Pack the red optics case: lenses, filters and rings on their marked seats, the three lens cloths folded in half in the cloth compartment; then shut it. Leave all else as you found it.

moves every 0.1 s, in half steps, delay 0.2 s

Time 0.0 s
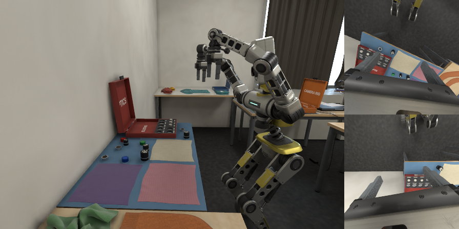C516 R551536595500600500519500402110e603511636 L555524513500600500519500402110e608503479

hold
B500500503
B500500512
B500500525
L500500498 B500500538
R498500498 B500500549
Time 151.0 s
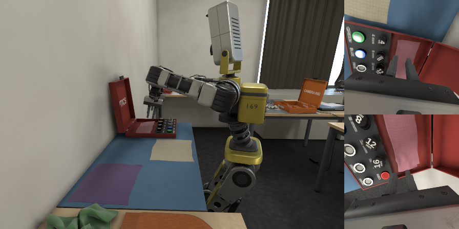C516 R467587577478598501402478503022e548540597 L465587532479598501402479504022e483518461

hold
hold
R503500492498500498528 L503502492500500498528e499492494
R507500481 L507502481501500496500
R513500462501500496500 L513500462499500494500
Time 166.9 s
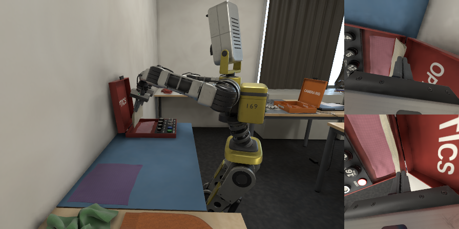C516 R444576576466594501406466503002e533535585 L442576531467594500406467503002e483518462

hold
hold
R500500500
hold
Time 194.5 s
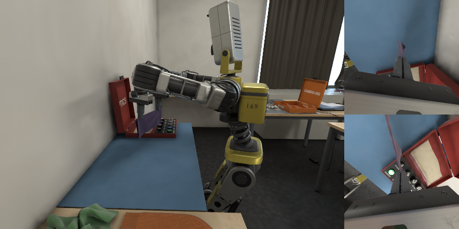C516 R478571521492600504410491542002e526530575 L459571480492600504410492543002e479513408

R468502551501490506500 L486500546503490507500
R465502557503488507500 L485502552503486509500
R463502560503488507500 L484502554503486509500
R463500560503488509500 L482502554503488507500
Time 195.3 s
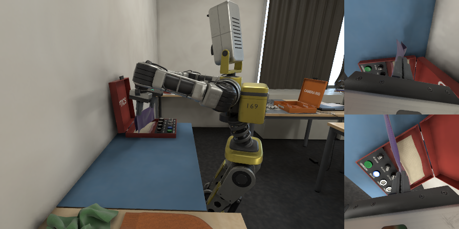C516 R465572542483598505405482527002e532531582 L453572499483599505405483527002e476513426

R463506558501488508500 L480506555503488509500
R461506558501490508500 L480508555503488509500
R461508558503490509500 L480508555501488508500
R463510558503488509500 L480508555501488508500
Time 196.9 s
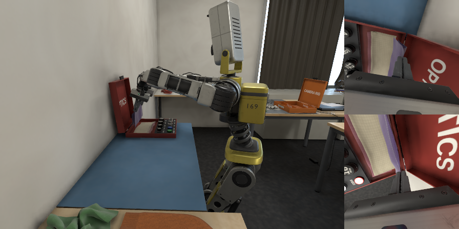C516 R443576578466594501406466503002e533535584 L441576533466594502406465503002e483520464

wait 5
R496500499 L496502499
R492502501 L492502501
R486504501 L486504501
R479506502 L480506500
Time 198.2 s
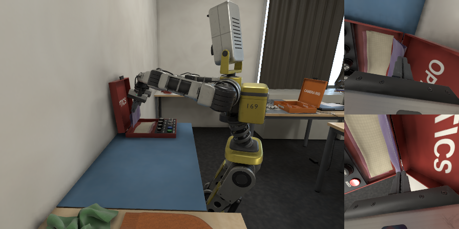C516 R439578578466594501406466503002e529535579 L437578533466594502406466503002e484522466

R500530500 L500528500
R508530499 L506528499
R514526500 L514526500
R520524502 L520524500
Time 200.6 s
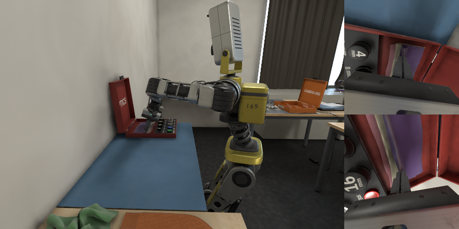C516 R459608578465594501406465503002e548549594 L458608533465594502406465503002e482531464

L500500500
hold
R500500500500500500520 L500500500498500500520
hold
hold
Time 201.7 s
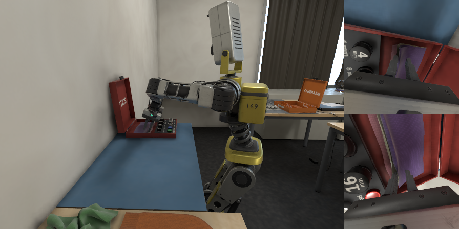C516 R460608578466594501406466503022e548550594 L458608533466594501406466504022e482531465

R514470499499500496500 L514468499501500496500
R512458500499500494500 L512458500501500494500
R510450500499500492500 L510452500499500492500
R508448499500500488500 L508448499500500488500e499472492
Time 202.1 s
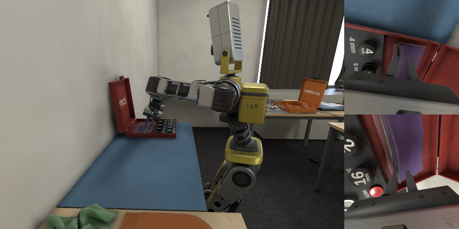C516 R462604578467594501406467503022e550548596 L460604533467594501406467504022e482528464

R506448499500500488500 L506448499500498488500
R506452499500500490500 L506452501500500490500
R506460499499500492500 L506460499499500492500
R504472501499500494500 L504472501499500494500
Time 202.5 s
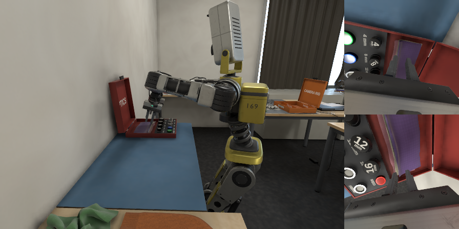C516 R464593578474597501404474503022e548542595 L462593533474597501403474503022e481523462

R500482500501500496500 L502484500499500496500
L500492500
R500498500500500498500
hold
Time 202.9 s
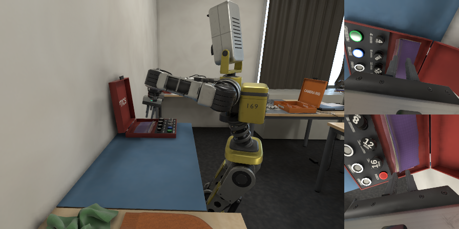C516 R465587577478598501402478503022e546539594 L463587533479598501402479504022e482521461

hold
L501500492500500498540
L504496478500500498540
L507490459500500498540
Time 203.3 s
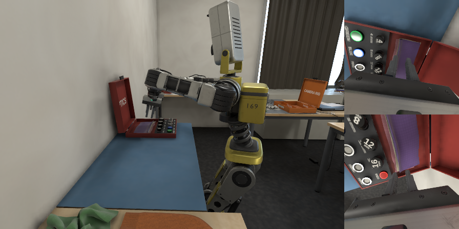C516 R465586577479598501402479503022e546539594 L463586532479598501402479504022e481520461

L511486441499500496540
L511484425499500494537e482476428
L513482415499500492500e485476414
L514482411499500492500e489480413
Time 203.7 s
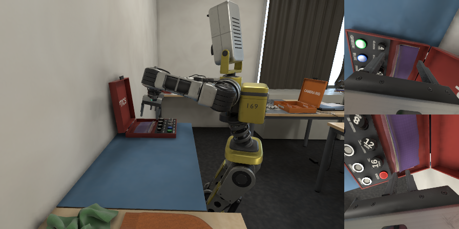C516 R465586577479598501402479503022e546539594 L465585524481598501402481504101e479518453

L514482411499500494500
L514482411499500494500
L514482411499500492500
L516486409499500492500
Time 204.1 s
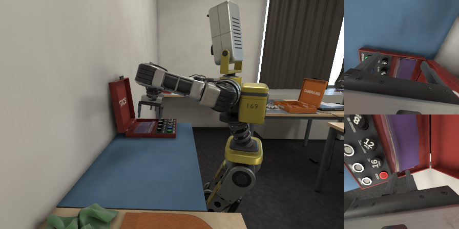C516 R465586577479598501402479503022e546539594 L467581506485599501401485504110e476514434

L518490410497502493500e515494415
L518494410497504493500
L518494410499504494500
L518496410499504494500
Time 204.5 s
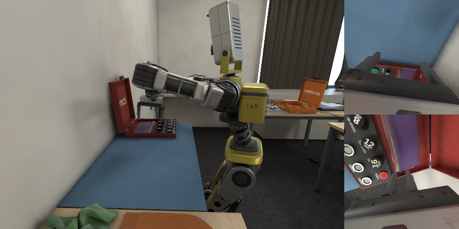C516 R465586577479598501402479503022e546539594 L470578486490600501401490504110e478513415

L520496410499504496500
L520496410499504496500
L518496410499504496500
L518496412499504494500
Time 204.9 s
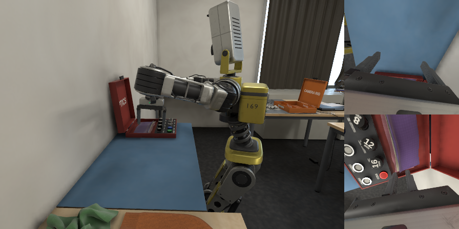C516 R465586577479598501402479503022e546539594 L474576467494600501400494508110e484516395

L520496412497504493500e560522425
L518498420
L514498431499502496500
L509498451
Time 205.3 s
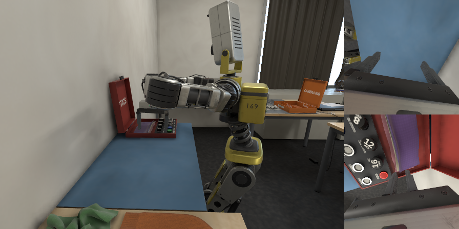C516 R465586577479598501402479503022e546539594 L478576448498600501401498511110e496521377

L505498470498502498500
L502500486
L501500496
hold
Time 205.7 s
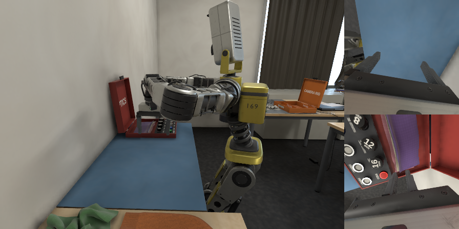C516 R465586577479598501402479503022e546539594 L481575437500600500401500512110e504526369

hold
R500500498500496500540
R499500496500492498540
R495502493500486498540
R494502489503480496540
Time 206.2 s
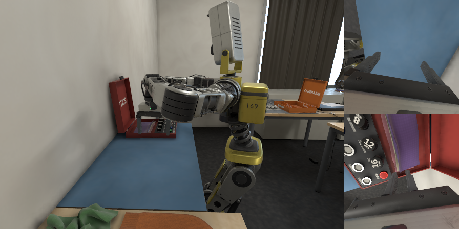C516 R465586577479598501402479502036e546539594 L481575436500600500401500512110e505526369

R494502487503474494540
R493500484503470494519
R493500482503468494500
R493502482503468494500
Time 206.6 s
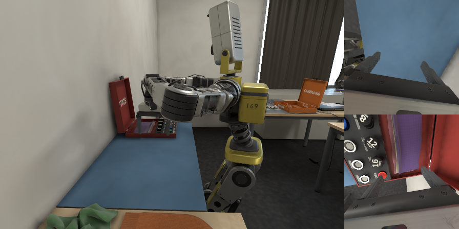C516 R464587575482598499402482488102e543539592 L481575436500600500401500512110e505526369

R493502484503468494500
R493502484503468494500
R491500484503470494500
R493500482503470494500
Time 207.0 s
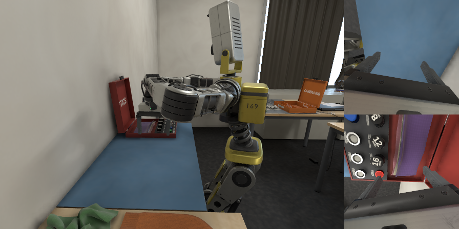C516 R462587572487599498407487465110e539538589 L481575436500600500401500512110e505526369

R493502482503468494500
R493502484503468494500
R493502484503470494500
R493500484503470494500
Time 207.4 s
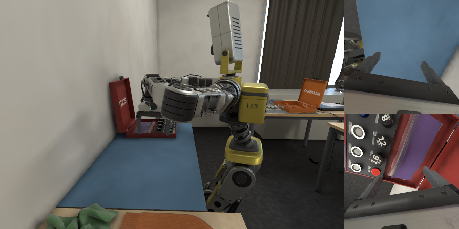C516 R460587568492600497418491444110e535538586 L481575436500600500401500512110e505526369

R493500484505468495500
R493502484505468495500
R493504484503468494500
R492506486501468496500
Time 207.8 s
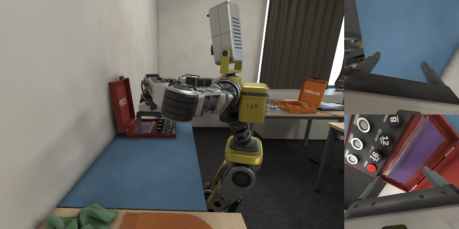C516 R459587565496600498433496426110e531537581 L481575436500600500401500512110e505526369

R493510484500468498500
R493518484502468498500
R492522486502468500500
R492522486500468500500
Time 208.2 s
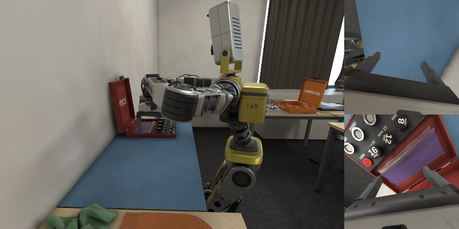C516 R457589561500600499452499412110e528537577 L481575436500600500401500512110e505526369

R493520484500470500500
R493522484500470500500
R493524484500468500500
R492526486500470500500
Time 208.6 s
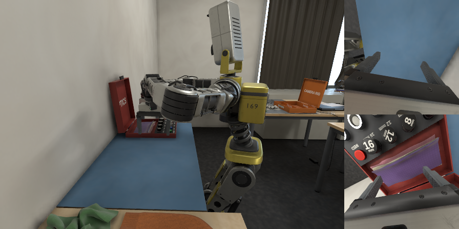C516 R456593558500600500474500403110e526539574 L481575436500600500401500512110e505526369

R496534491500480500500
R497544493500488500500
R500540498
R500526500
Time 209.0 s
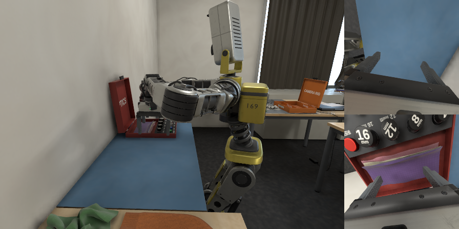C516 R454599556500600500494500400110e524542571 L481575436500600500401500512110e505526369

R500512500
hold
hold
R502502500
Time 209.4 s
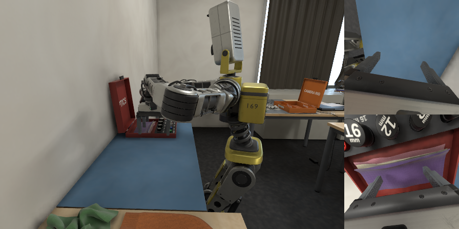C516 R454605555500600500497500400110e524545570 L481575436500600500401500512110e505526369

R504506501
R508512501
R512516500
R518518499
R522516500
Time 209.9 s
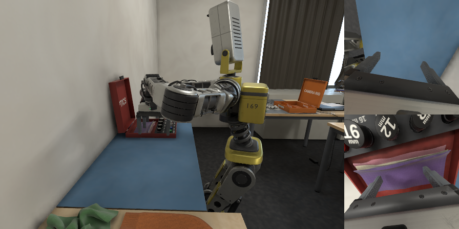C516 R455607555500600500497500400110e525545571 L481575436500600500401500512110e505526369

R522514500
R520510500
R516506499
R510504500
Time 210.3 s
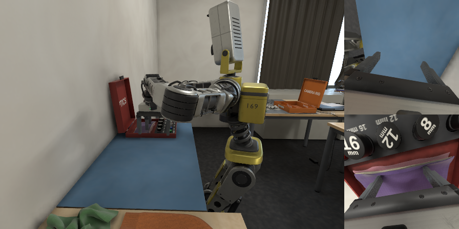C516 R459610555500600500496500400110e528547575 L481575436500600500401500512110e505526369

hold
hold
hold
R500490498
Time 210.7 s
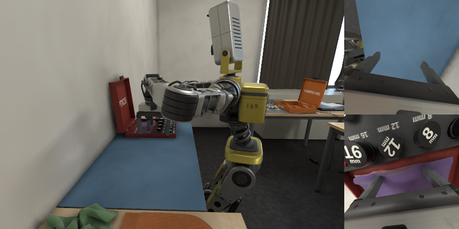C516 R461611555500600500496500400110e529548577 L481575436500600500401500512110e505526369

R500480500
R502462500
R502446500
R502430500499500504500
R504422501501500508500
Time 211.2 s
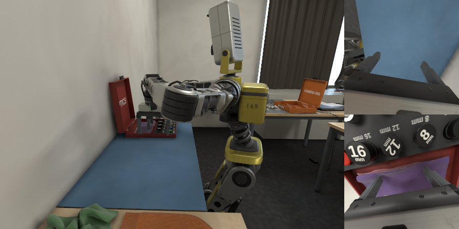C516 R462607555500600500497500400110e530546578 L481575436500600500401500512110e505526369

R508420501500500510500
R508420499500500512500
R506420499500500512500
R506422499500500510500
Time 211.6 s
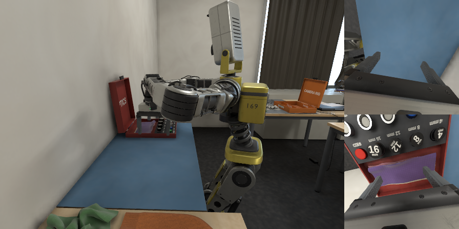C516 R463591555495600500496500400110e532538582 L481575436500600500401500512110e505526369

R506428499500500510500
R506438499500500510500
R504456501
R502474500499500504500
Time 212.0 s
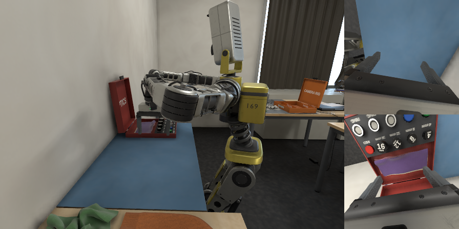C516 R464574555486599501497500400110e536531586 L481575436500600500401500512110e505526369

R502490500
R500496500
hold
hold
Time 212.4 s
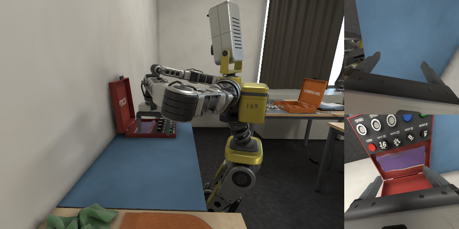C516 R465568555482598500496500400110e537529587 L481575436500600500401500512110e505526369

R500500500
R500490500e500488500 L500490500e500490500
R500474500e500470500 L500474500e500474500
R500458500e500458500 L500458500e500460500
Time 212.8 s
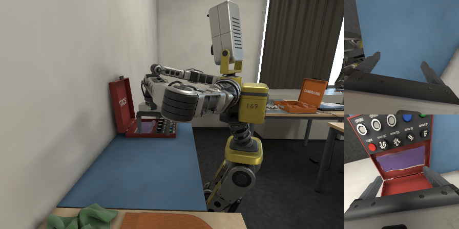C516 R465567555482598500496500400110e537529587 L481575436500600500401500512110e505526369

R502450500e500454500 L502450500e500454500
R500450500e498454498 L500448500e500454500
R500456500e498458498 L500456500e500458500
R500470500e500466500 L500470500e500464500
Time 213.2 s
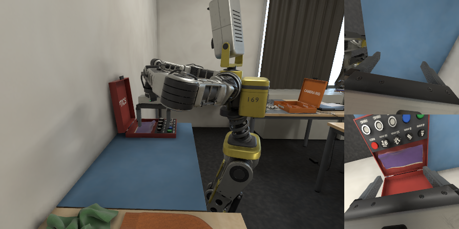C516 R465558555482598500496500400110e537521587 L481566436500600500401500512110e505519369

R500486500e500478502 L500486500e500476498
hold
hold
hold
